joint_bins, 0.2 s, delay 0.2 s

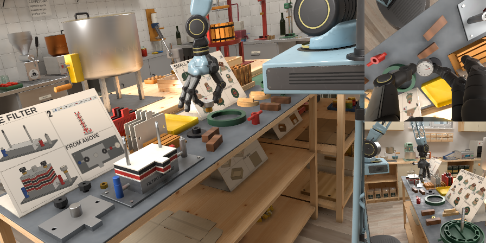R joints 20 28 17 136 -29 19 -26, 493 -39 155, -1 -2 -100, 66 75 -2, 37, tips 0 -32 175, 30 95 176, 0 28 178, -30 101 174. Torso joints 659. Base. Camera -110 1036 472, 54 -79 -30, -84 -52 -13

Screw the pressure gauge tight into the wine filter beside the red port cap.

103 128 130 122 132 134 145 37 128 128 128 128 128 128 128 128 128 128 128 128 128 128 128 128
